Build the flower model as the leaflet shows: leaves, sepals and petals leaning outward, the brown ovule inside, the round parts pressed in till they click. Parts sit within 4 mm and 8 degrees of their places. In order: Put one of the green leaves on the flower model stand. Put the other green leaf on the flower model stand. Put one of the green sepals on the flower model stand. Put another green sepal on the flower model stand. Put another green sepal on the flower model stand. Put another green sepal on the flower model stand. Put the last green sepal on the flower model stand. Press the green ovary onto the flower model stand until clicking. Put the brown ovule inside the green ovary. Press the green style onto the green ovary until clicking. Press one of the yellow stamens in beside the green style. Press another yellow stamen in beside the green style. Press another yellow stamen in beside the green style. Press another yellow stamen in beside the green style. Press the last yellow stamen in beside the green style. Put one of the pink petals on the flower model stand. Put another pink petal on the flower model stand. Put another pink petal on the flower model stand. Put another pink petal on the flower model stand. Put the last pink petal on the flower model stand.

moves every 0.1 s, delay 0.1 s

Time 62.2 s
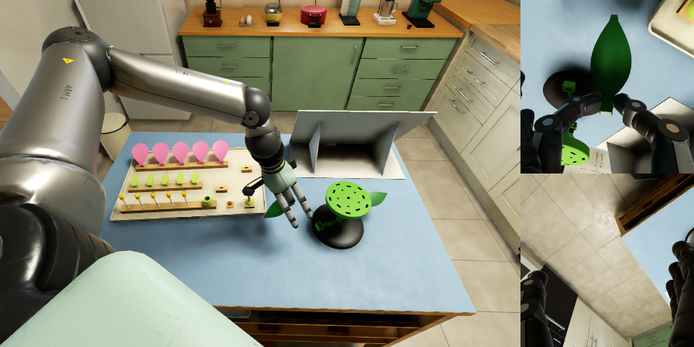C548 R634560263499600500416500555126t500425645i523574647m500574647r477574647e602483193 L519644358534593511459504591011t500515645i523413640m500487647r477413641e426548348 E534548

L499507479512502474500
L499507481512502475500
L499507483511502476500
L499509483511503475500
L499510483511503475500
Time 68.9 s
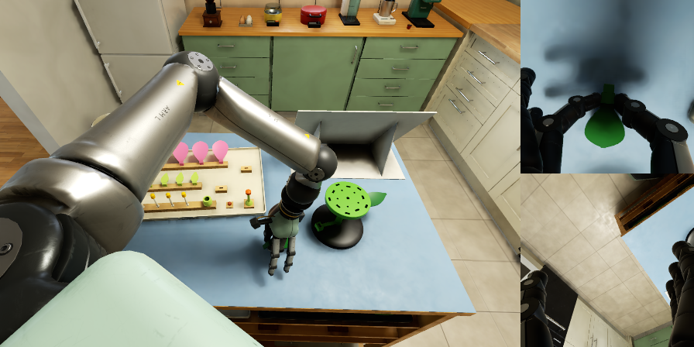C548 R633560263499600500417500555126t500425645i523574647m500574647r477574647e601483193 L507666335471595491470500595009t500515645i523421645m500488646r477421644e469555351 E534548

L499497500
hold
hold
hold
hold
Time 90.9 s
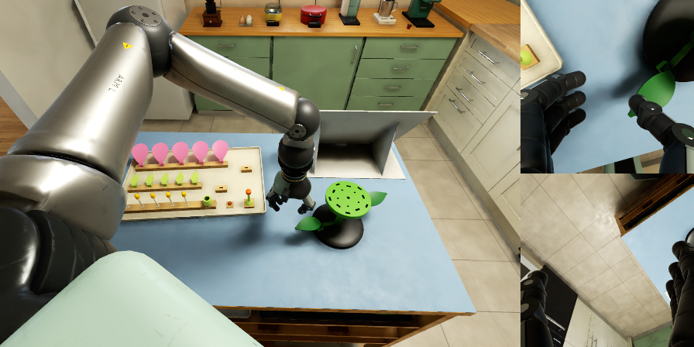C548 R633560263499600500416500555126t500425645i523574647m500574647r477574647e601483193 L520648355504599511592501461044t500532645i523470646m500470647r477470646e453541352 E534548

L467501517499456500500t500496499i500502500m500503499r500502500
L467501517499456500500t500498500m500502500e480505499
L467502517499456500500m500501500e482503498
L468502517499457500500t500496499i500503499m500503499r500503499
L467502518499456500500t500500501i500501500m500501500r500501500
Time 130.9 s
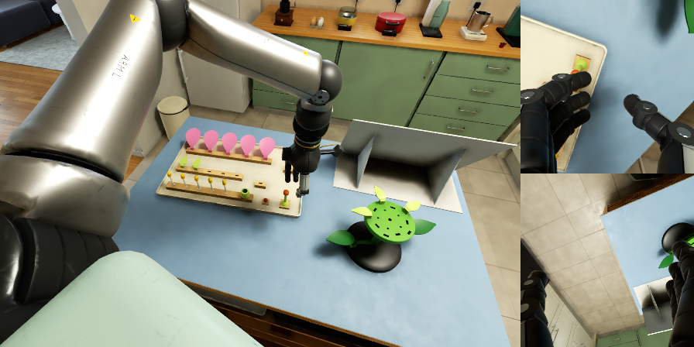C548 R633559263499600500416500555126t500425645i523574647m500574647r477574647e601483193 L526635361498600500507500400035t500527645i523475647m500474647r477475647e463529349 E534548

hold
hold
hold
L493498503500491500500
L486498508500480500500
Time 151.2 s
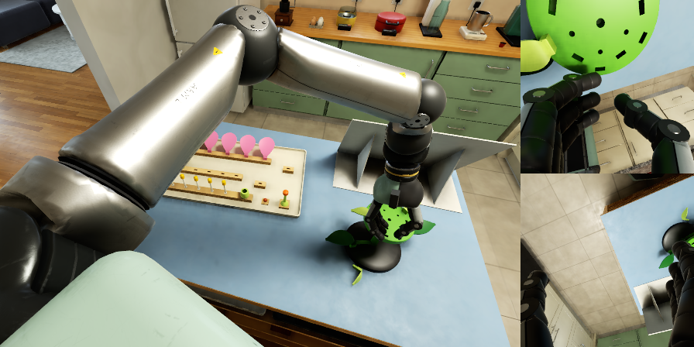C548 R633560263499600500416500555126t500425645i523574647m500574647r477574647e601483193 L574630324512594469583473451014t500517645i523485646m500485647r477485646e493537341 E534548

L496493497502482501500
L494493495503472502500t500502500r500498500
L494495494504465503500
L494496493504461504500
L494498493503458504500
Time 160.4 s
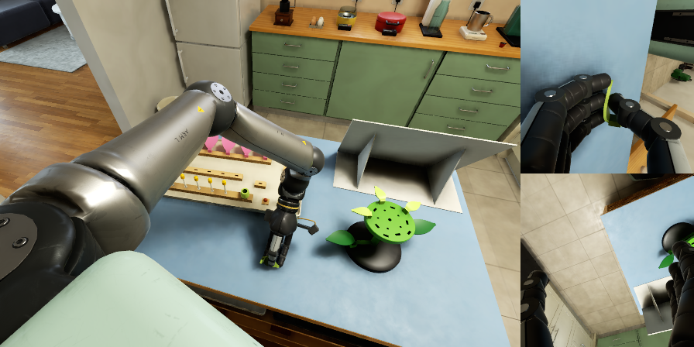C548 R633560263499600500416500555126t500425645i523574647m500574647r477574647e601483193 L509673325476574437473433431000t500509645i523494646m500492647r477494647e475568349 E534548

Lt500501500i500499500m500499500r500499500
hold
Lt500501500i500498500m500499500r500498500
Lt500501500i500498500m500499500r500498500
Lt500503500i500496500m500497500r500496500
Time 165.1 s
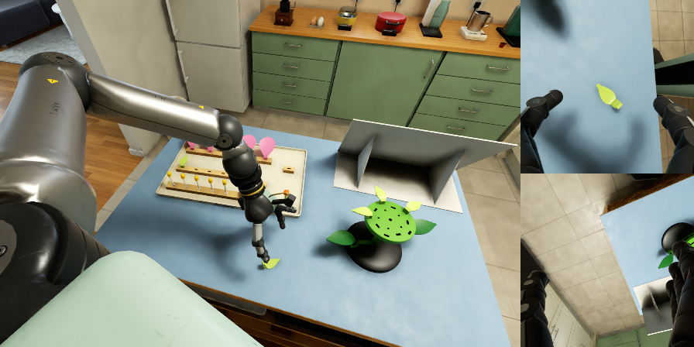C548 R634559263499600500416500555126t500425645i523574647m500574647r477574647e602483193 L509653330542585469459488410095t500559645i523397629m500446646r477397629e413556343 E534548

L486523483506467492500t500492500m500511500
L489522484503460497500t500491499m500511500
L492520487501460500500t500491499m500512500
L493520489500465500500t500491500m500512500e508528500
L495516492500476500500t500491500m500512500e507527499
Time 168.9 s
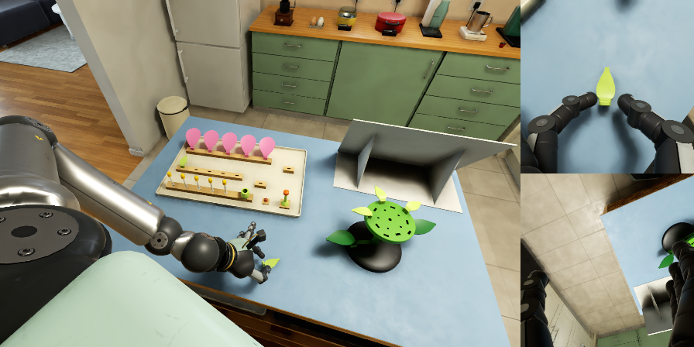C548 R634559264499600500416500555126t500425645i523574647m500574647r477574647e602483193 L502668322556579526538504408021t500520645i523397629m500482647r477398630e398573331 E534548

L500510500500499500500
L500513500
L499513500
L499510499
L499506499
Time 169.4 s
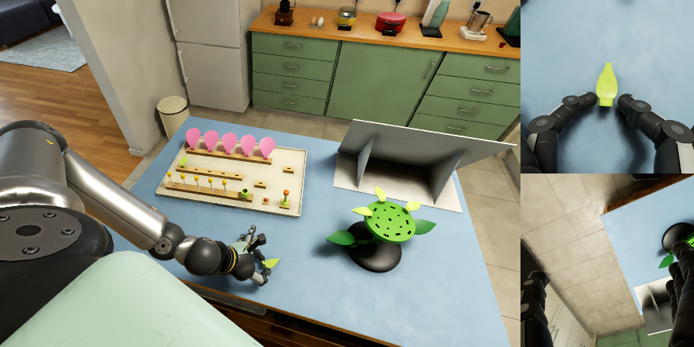C548 R634559264499600500416500555126t500425645i523574647m500574647r477574647e602483193 L502674323556579527539503408021t500520645i523397629m500482647r477398630e400576332 E534548

L499503498
hold
hold
Lt500499500m500502500
Lt500496500m500505500
hold
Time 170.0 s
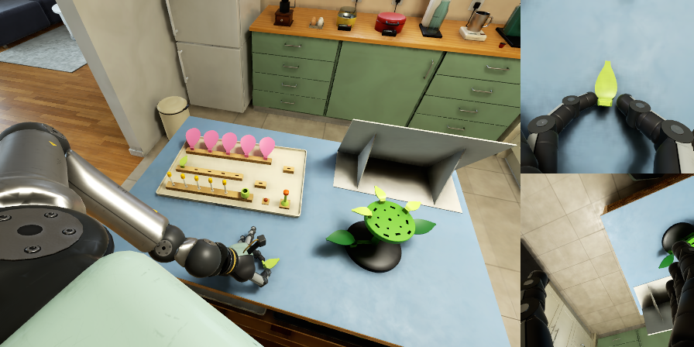C548 R634560264499600500416500555126t500425645i523574647m500574647r477574647e602483194 L503675323556579527539503408019t500519644i523397629m500482647r477398630e401577332 E534548

Lm500505500
Lt500496500
Lt500499500m500502499
Lt500496498i500503503m500507497r500501501
Lt500495498i500506505m500508496r500504504
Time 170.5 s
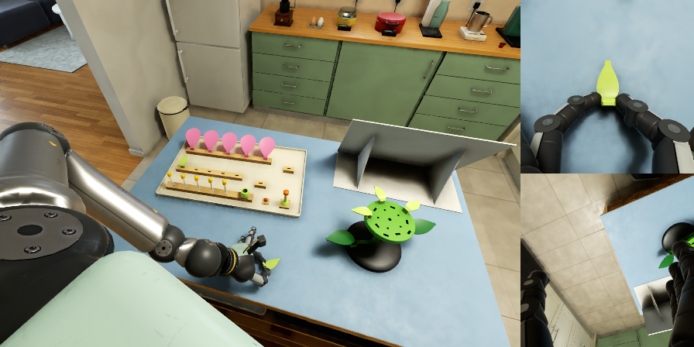C548 R634560264499600500416500555126t500425645i523574647m500574647r477574647e602483194 L503674322556579526539503408013t500517645i523397629m500487647r477398630e401577332 E534548

Li500506505m500508497r500507505
L499500500i500506505m500507498r500507505
L499498500i500506505r500506505
L499494500i500506505r500507504
L499488500t500496499i500503502m500504498r500506504
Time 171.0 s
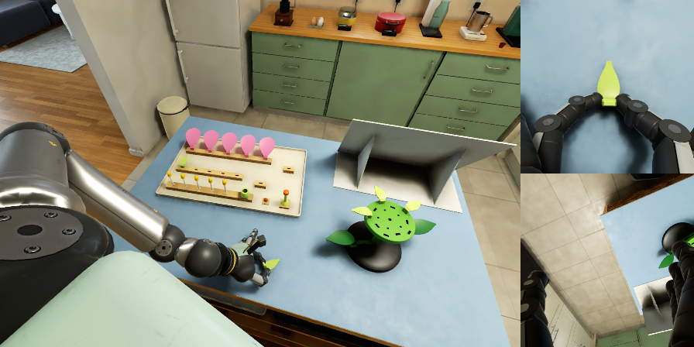C548 R634560264499600500416500555126t500425645i523574647m500574647r477574647e602483194 L502674323556579527539503408011t500517644i523405636m500488646r477406636e401577332 E534548

L499479499t500497500i500499499m500503499r500502501
L500474499t500497499r500501500
L500482499i500499499r500499499
L500493499i500501500
hold
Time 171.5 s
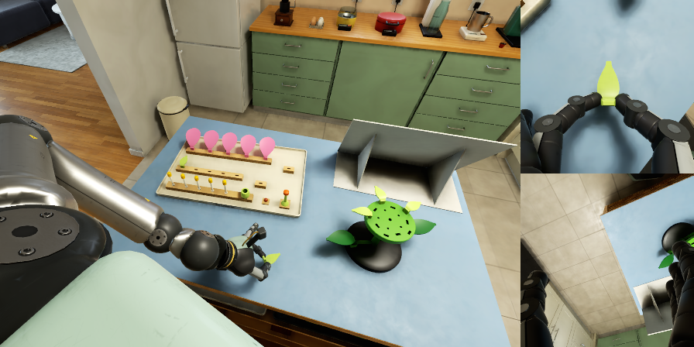C548 R634559264499600500416500555126t500425645i523574647m500574647r477574647e602483194 L502665323556579527539504408012t500516645i523407637m500487647r477412640e397572330 E534548

Li500502501m500505498r500498499
L500499499500501500500
L500495500500506500500
L500492500500511500500
L500493501500518500500
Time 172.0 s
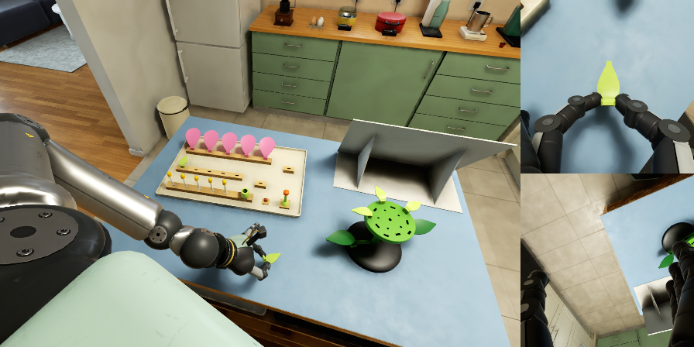C548 R634559264499600500416500555126t500425645i523574647m500574647r477574647e602483193 L503664323557579525536504407011t500516644i523409638m500487647r477409638e396571329 E534548

L501495502500524500500
L501497504499527500500
L501497504499529500500
L501497504499530500500m500505498e510493510
L502498503500529500500t500496499i500502501m500506498r500502501e515495514
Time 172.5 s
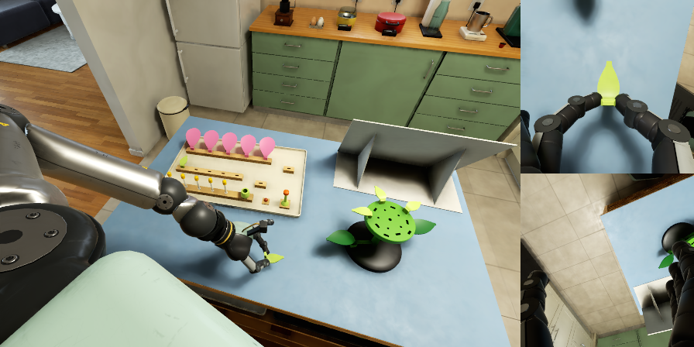C548 R634559264499600500416500555126t500425645i523574647m500574647r477574647e602483193 L503662324561579498492504400011t500517644i523409638m500487646r477409638e394565329 E534548

L503498503500529500500i500503502m500507498r500504502
L503498503499529500500t500495498i500505503m500508497r500505503
L503498503499529500500i500505503r500505503
L503498503500529500500i500505503
L503498503500529500500t500495499r500503502e536497522
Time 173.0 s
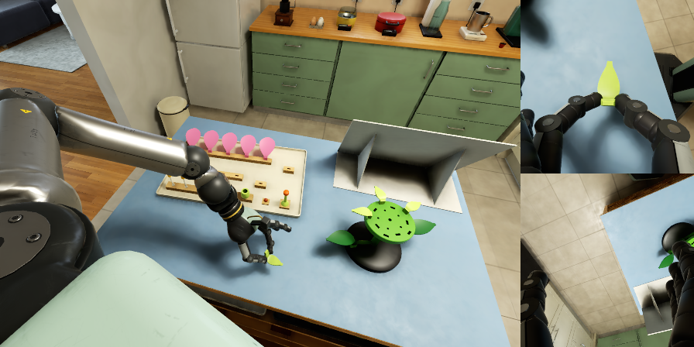C548 R634560263499600500416500555126t500425645i523574647m500574647r477574647e602483193 L504661325551579466441503419011t500516644i523414641m500488647r477414641e404564337 E534548

L504498503500529500500
L504498503500529500500
L504498502500529500500
L505498502500529500500e554490518
L505498503500529500500
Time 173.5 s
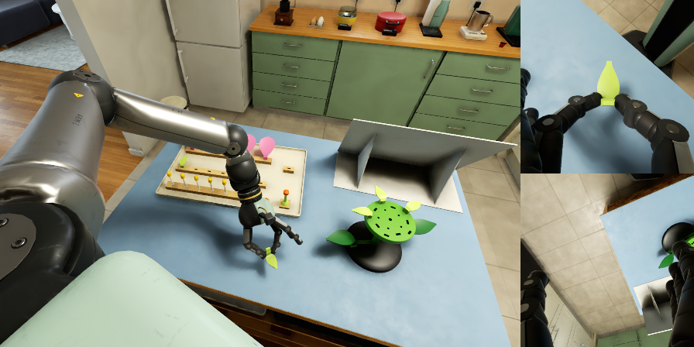C548 R634559263499600500416500555126t500425645i523574647m500574647r477574647e601483193 L506660327526579444407504463011t500516645i523417643m500488647r477417643e425562348 E534548

L505498503500529500500
L504499502500528501500
L505499502501529500500
L506498503501530500500
L507498504501529500500
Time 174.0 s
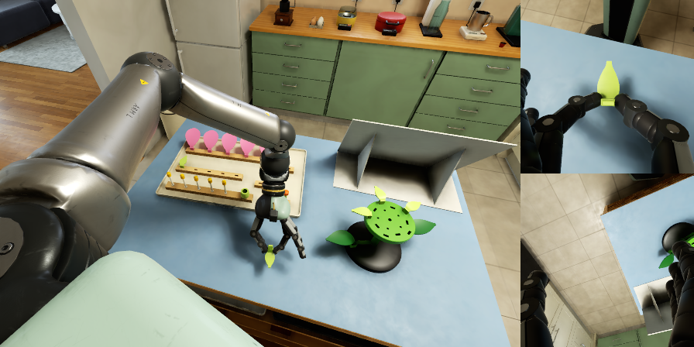C548 R633560263499600500416500555126t500425645i523574647m500574647r477574647e601483193 L508660328493579439401504516011t500516645i523417643m500488647r477417643e455556353 E534548

L508498505504526498500e549485491
L506498505513518494500t500496498m500507497e513483498
L505498505521508490500t500497499i500498499m500505498r500498499e478489505
L503498504525501486500i500496498r500496497e461492506
L502498504525500485500i500495497r500495497e464493504
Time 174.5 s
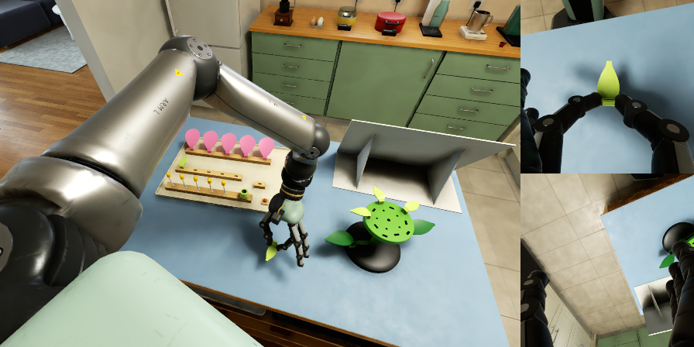C548 R633560263499600500416499555126t500425645i523574647m500574647r477574647e600483193 L511660332478589460415503552011t500516645i523417642m500487647r477417643e466550352 E534548

L502498503525500485500i500496497r500495497e471493502
L503500501525499485500t500497499i500497498
L503500500526499485500i500497498r500498499
L502500500525500485500e489510501
L501501500526500485500e493522501
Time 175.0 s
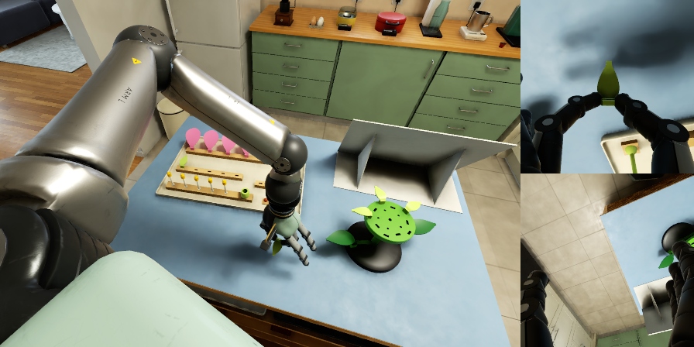C548 R634560263499600500416500555126t500425645i523574647m500574647r477574647e601483193 L514660334505600506415501553011t500516645i523411639m500487647r477411639e453547353 E534548

L500502501526500485500
L501503501526500485500e504536499
L501503501525500485500t500496499i500501501m500506498r500501500
L501505500523500487500t500495498i500503502m500508497r500503501
L501506500521500489500i500505503r500504502e515542493
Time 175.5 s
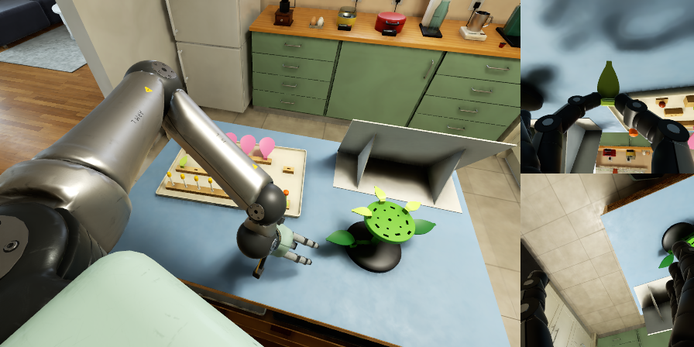C548 R634560263499600500416500555126t500425645i523574647m500574647r477574647e602483193 L515660336531581550415501553011t500516645i523410638m500487647r477411639e452562353 E534548

L501509499515500492500i500505503r500504503e521531493
L500512499509500494500i500504502e526516494
L500508500505500497500t500496499m500507498r500503502e518505497
Lt500497499i500499500m500505498r500500499e506502499
Li500496498r500497498
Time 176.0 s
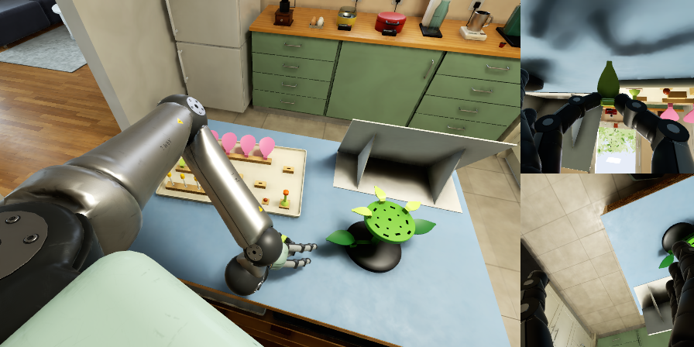C548 R634560263499600500416500555126t500425645i523574647m500574647r477574647e601483193 L516664337541562567415500553011t500516645i523416642m500487647r477416642e461575350 E534548

L498500499i500495497r500495497
Lr500495497
hold
L500503499
L499506499
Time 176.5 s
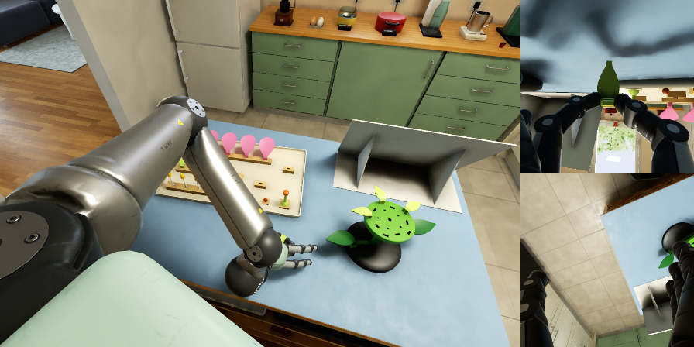C548 R634560263499600500416500555126t500425645i523574647m500574647r477574647e601483193 L516665337541562567415500552011t500516645i523411639m500487647r477411639e461576350 E534548

L498504497
L496501495i500499499r500499500
L495501493
L495501493499500501500
L496501494496500503500
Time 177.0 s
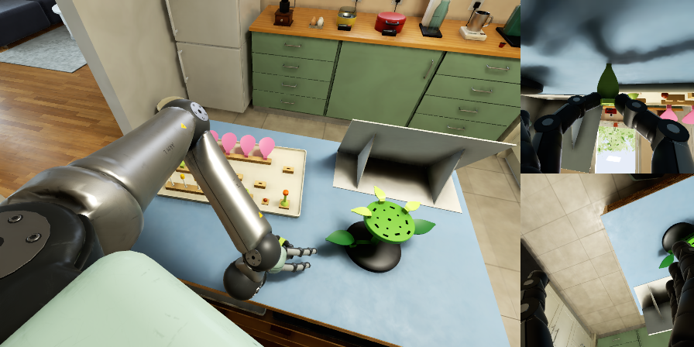C548 R634560263499600500416500555126t500425645i523574647m500574647r477574647e601483193 L515666335541562567415500552011t500516645i523410638m500487647r477409638e461578349 E534548

L497501495492500505500
L498500496487500508500e525457507
L498500496482499511500e520444508
L498500496480499512500e491457508
L498501496480500512500e469482505
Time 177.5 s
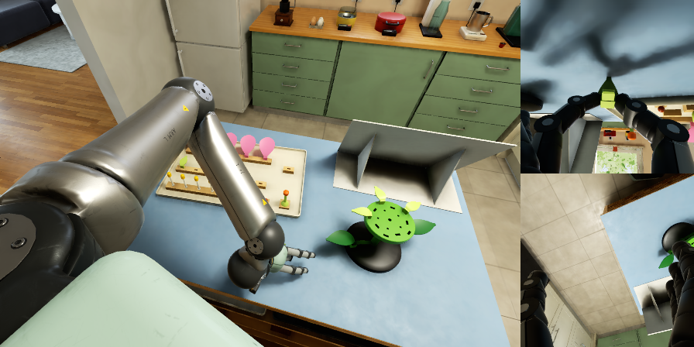C548 R634560263499600500416500555126t500425645i523574647m500574647r477574647e601483193 L513668333532578554415499552011t500516645i523410638m500487647r477409638e466564351 E534548

L498501497480500511500e465497503
L497502498480500511500i500500501m500506498r500501500e472502501
L498503498480500512500t500496499i500502501m500507498r500502501
L499503498480500512500i500503502r500502501
L500503499480500512500i500503502r500502501
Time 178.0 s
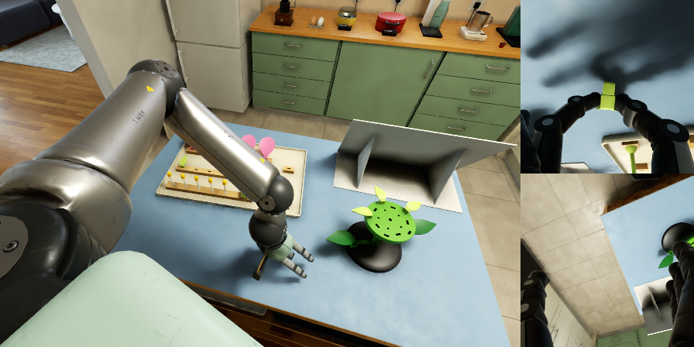C548 R634559263499600500416500555126t500425645i523574647m500574647r477574647e602483193 L513670331513597521415499552011t500516645i523410639m500487647r477411639e454560353 E534548

L500504499480499512500
L499504499480499512500
L499503499481500511500
L500502501481500511500m500506498
L501501501482500511500
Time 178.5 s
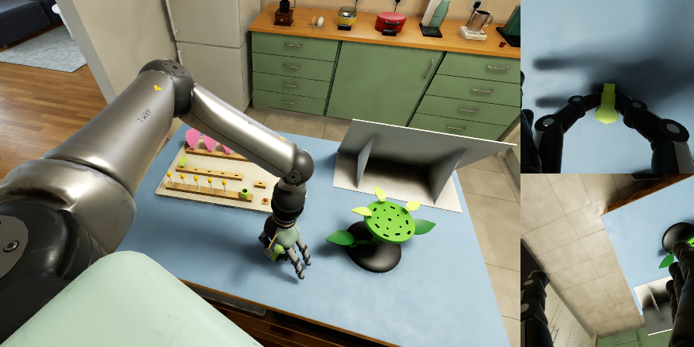C548 R634560263499600500416500555126t500425645i523574647m500574647r477574647e601483193 L512672330490598485415500552011t500516645i523413640m500487647r477413640e459560352 E534548

L501500500489500507500
L500500499496500502500t500497499
L499499499i500499499m500505498r500499499
Li500498499r500498499
Li500497498
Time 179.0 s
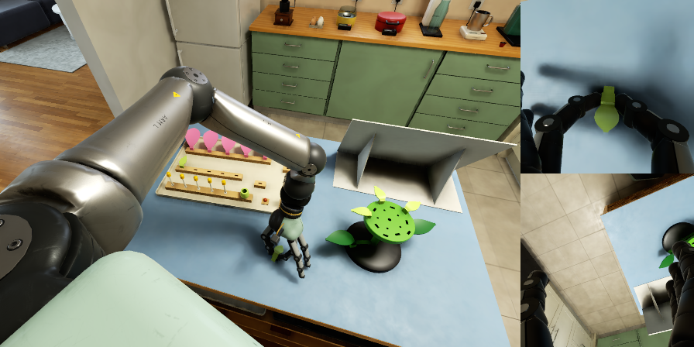C548 R633560263499600500416500555126t500425645i523574647m500574647r477574647e601483193 L512672330480593468415500552011t500516645i523413640m500487647r477413640e466562351 E534548

Lr500498499
L499500500
L499500500
hold
hold
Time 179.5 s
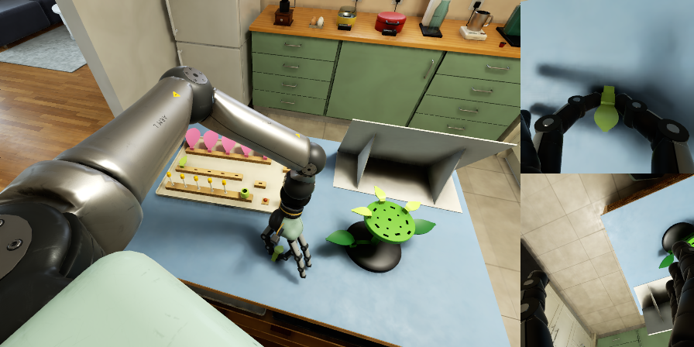C548 R633560263499600500416500555126t500425645i523574647m500574647r477574647e601483193 L512672330480593468415500552011t500516645i523410638m500487647r477410639e466562351 E534548

Lt500496498m500507497
L499499500t500493498i500504502m500511496r500503502
Lt500493497i500507504m500512495r500507504
L499495500t500492497i500507504
L499489499i500506503r500507504
L499480499i500506503r500506503
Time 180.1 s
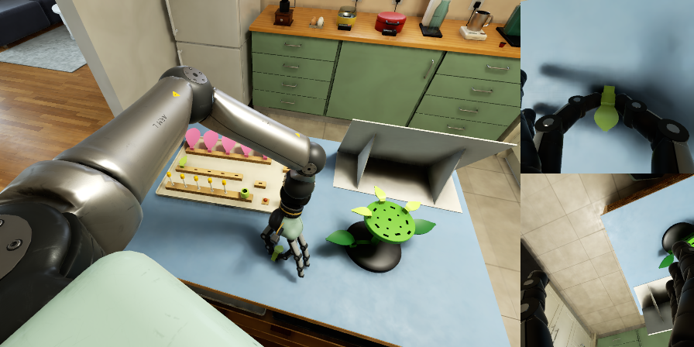C548 R633560263499600500416500555126t500425645i523574647m500574647r477574647e601483193 L512671330480593468415500552010t500516645i523415642m500488646r477415642e465562351 E534548

L499476499
L499483500i500503502r500503501e500488501
hold
hold
L499500499
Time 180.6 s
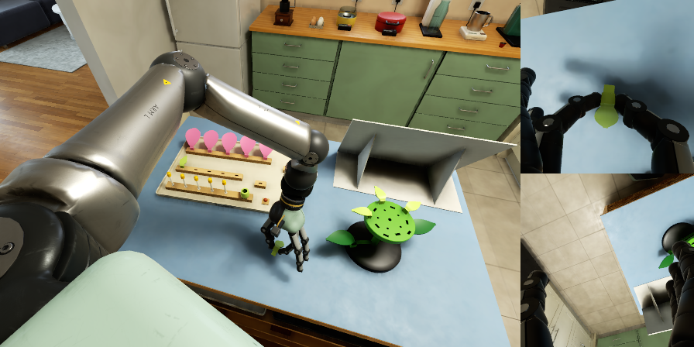C548 R633559263499600500416500555126t500425645i523574647m500574647r477574647e601483193 L512663330481593468415500552010t500516645i523421645m500488646r477422645e464557352 E534548

L500497499
L503485499501502500500
L508472499502506499500
L520465498504514496500e518469497
L532464497506521493500e530462492
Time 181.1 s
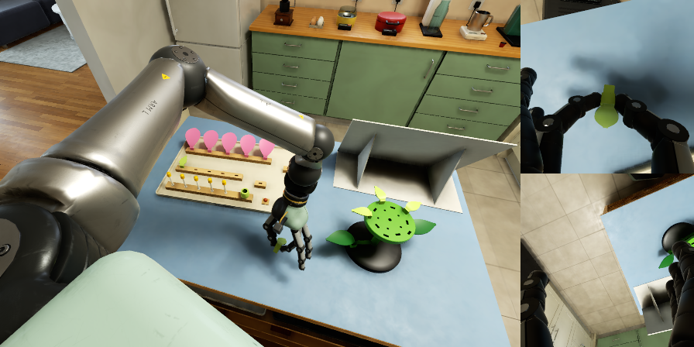C548 R633559263499600500416500555126t500425645i523574647m500574647r477574647e601483193 L514657330480593470417500556010t500516645i523422645m500488646r477422645e465553352 E534548

L538468497507525492500e534466489
L539473497507526491500
L539478498506526490500
L538480498505526489500t500492497i500501500m500513495
L538482499504526489500
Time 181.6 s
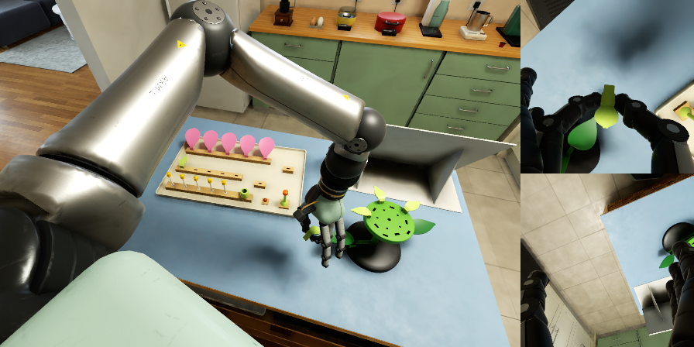C548 R633560263499600500416500555126t500425645i523574647m500574647r477574647e601483193 L534642329486598490450502587010t500516645i523422645m500488646r477422645e479537347 E534548

L538483499502527489500t500493497m500511495
L538484499501527488500
L538486498500526488500
L538487499499526488500m500511496
L538487499498527488500
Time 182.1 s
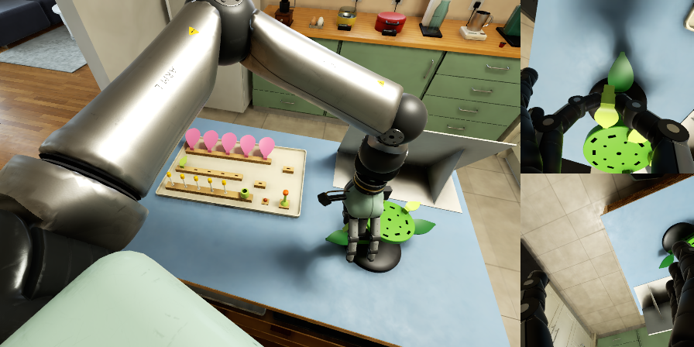C548 R633560263499600500416500555126t500425645i523574647m500574647r477574647e601483193 L556633329503600497499503600010t500516644i523423645m500488646r477422645e486531343 E534548

L538488500497527488500
L537491500496526488500
L538493500494526489500
L537494500493526490500t500492497m500513495
L534497500494524491500t500493498m500512496
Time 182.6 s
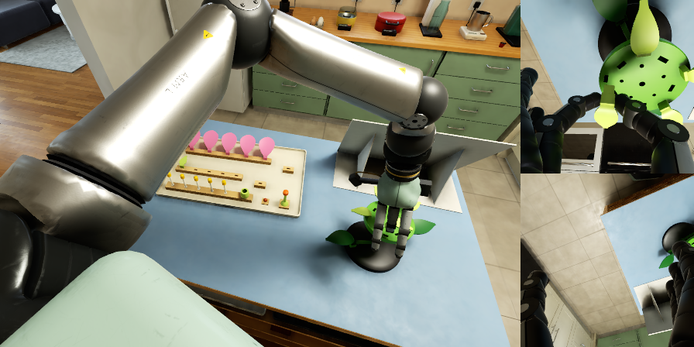C548 R633560263499600500416500555126t500425645i523574647m500574647r477574647e601483193 L578628328519597484548505587010t500515644i523423645m500487647r477422645e492531340 E534548

L529502500494520492500
L520510500496514495500
L510515500498508497500
L503511500499503498500
hold
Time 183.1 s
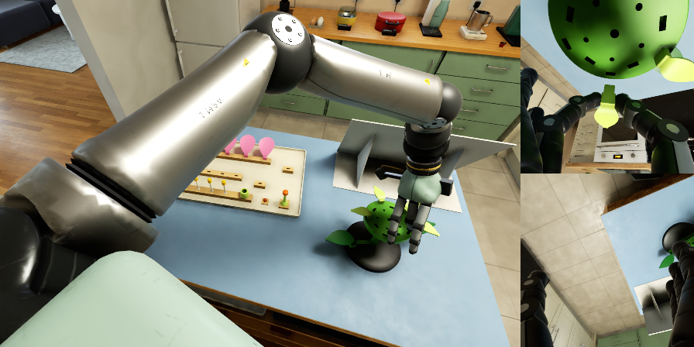C548 R633560263499600500416499555126t500425645i523574647m500574647r477574647e601483193 L592631328522592468574506566010t500516645i523423645m500488647r477422645e503538335 E534548

L497499500
hold
hold
L496501500
L494503501
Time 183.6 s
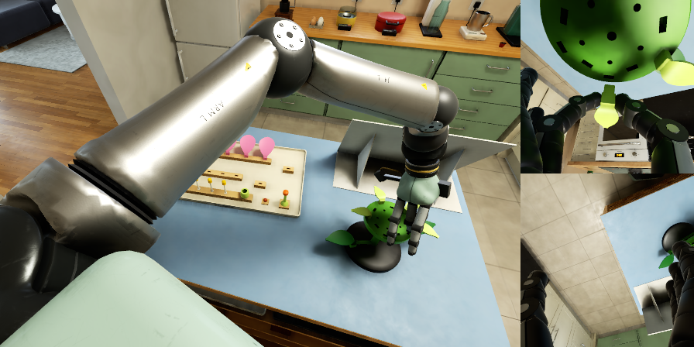C548 R633560263499600500416500555126t500425645i523574647m500574647r477574647e601483193 L592632328522592468575505566010t500516645i523423645m500488647r477422645e504539335 E534548

L494503501
L496503500
hold
L498500500
hold
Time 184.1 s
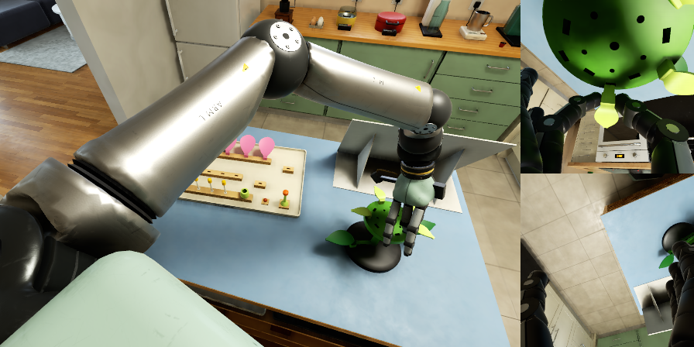C548 R633560263499600500416500555126t500425645i523574647m500574647r477574647e601483193 L591634328522592468575505566010t500516645i523423645m500488647r477422645e503540336 E534548

hold
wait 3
L497499499
hold
hold
hold
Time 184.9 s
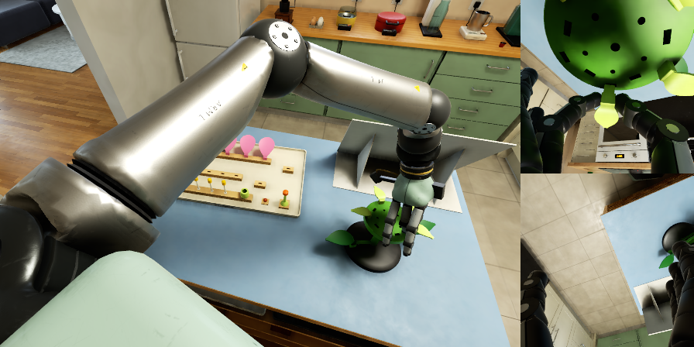C548 R633560263499600500416500555126t500425645i523574647m500574647r477574647e601483193 L590634329522592468575505566010t500516645i523423645m500488647r477422645e502540336 E534548

L499499500
L499499501
hold
L499500500
L499501499
L498502499
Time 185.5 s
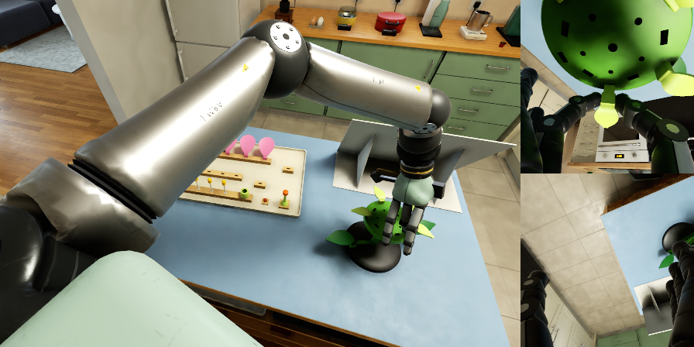C548 R633560263499600500416500555126t500425645i523574647m500574647r477574647e601483193 L591634329522592468575505566010t500516645i523423645m500488647r477422645e502540336 E534548

L498503499
L498503500
Lt500492497m500513494
Lt500490496m500516493
Lt500489495m500518491
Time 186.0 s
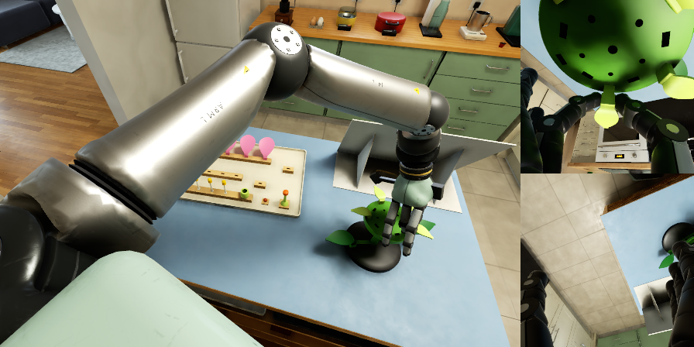C548 R633560263499600500416500555126t500425645i523574647m500574647r477574647e601483193 L591635329522592468575505566010t500515645i523423645m500488647r477422645e503541336 E534548

Lt500487494m500520490
Lt500485493m500524488
L498499500t500485493m500525487
L498498499
L499498499
L499498498t500490496m500518492r500501501
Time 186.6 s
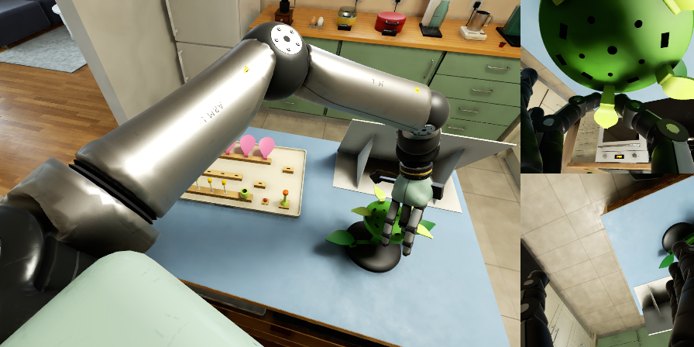C548 R633560263499600500416500555126t500425645i523574647m500574647r477574647e601483193 L591635329522592468575505566009t500515644i523423645m500488646r477422645e503541336 E534548

Lt500494498m500511496
hold
L498500500m500512495
L499501500
L499502500
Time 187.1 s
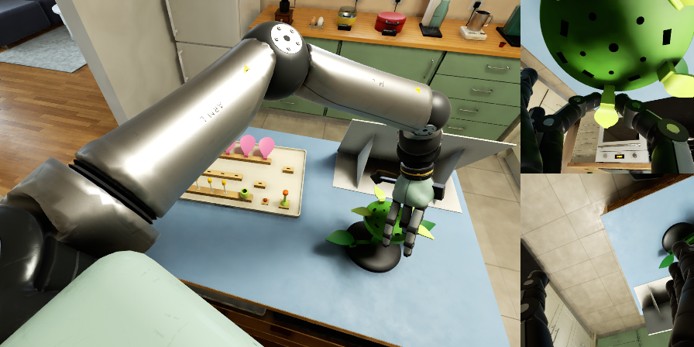C548 R633560263499600500416500555126t500425645i523574647m500574647r477574647e601483193 L591635329522592468575505566010t500516644i523423645m500488647r477423646e503540336 E534548

L498503499
Lt500492497m500513494
Lt500491496m500515493r500499499
Lt500489495m500518492
Lt500487495m500520491
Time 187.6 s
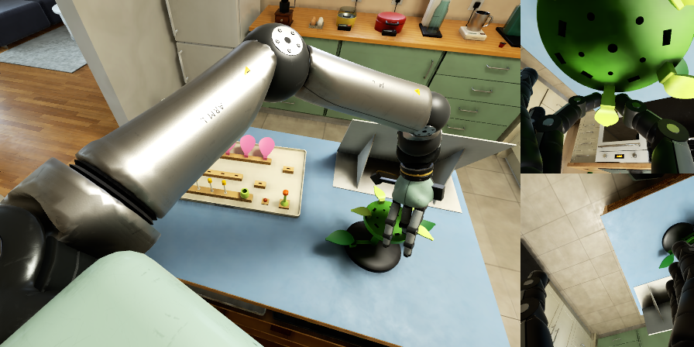C548 R633560263499600500416500555126t500425645i523574647m500574647r477574647e601483193 L591635329523592468575505566009t500515644i523423645m500488646r477423646e503541336 E534548

Lt500485494m500523489
L498500500m500524488
L498498500
L498497499
L498497499t500487495m500521490r500501500
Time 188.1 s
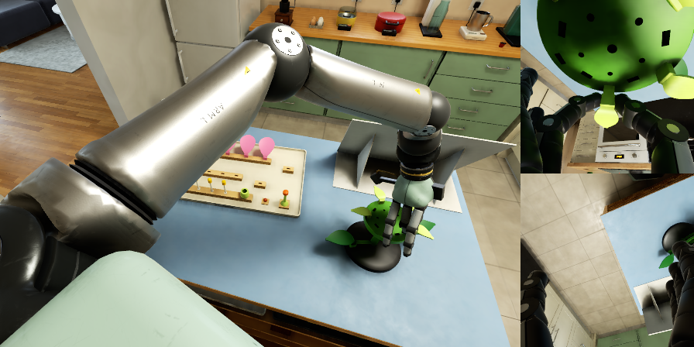C548 R633560263499600500416500555126t500425645i523574647m500574647r477574647e601483193 L591635329522592468575505566009t500515644i523423645m500488646r477422645e503541336 E534548

L498497500497499497500t500492497m500514494r500501501
L497498501494499495500t500494498m500511496
L497499501496499496500
L498499500
L499500499
